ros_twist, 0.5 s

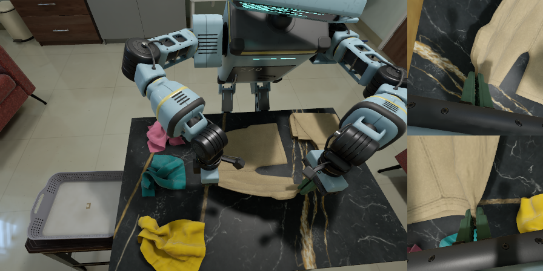R 592 -265 825, 5 2 -100, 100 0 5, 7. L 651 13 869, 10 -19 -98, -99 -14 -7, 4. Base. Camera 874 -302 1471, -58 4 -81, 5 100 1

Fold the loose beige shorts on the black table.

right_twist: {linear: {x: -0.043, y: -0.002, z: 0.026}, angular: {x: 0.00, y: -0.12, z: 0.00}}
right_gripper: {position: 0.007}
left_twist: {linear: {x: -0.083, y: -0.002, z: 0.054}, angular: {x: 0.14, y: -0.03, z: -0.07}}
left_gripper: {position: 0.001}
cmd_vel: {linear: {x: 0.000, y: 0.000}, angular: {z: 0.000}}
